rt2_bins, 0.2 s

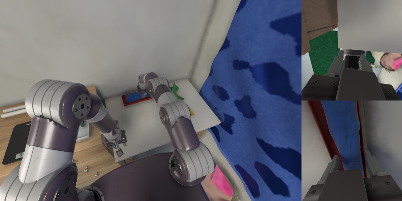R 680 -198 58, 33 0 -94, 94 -2 33, 67. L 292 52 133, 1 0 -100, -10 -100 0, 42. Base. Head -20 52. Camera 14 -26 829, 58 -21 -79, -34 -94 0

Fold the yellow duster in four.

0 122 127 141 128 128 128 74 128 128 128 128 128 128 140 128 128 128 128 128
